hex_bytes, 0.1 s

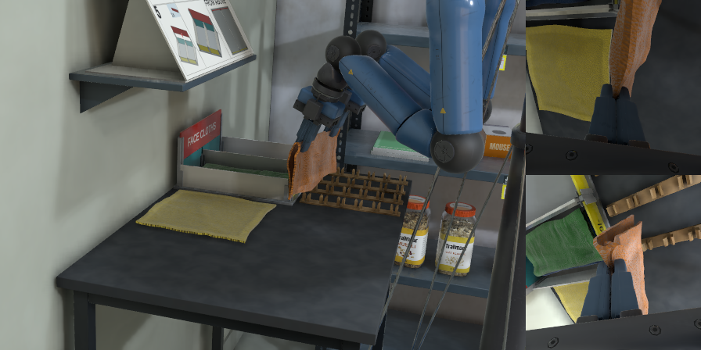R 189 394 1676, -30 94 16, 84 34 -42, 6. L 110 395 1521, -31 94 16, 84 35 -43, 5. Base. Camera 1395, 2 30 96, 100 -6 0

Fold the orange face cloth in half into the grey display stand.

800800800800800800F1E800800800800800800F3C80F7E57ED
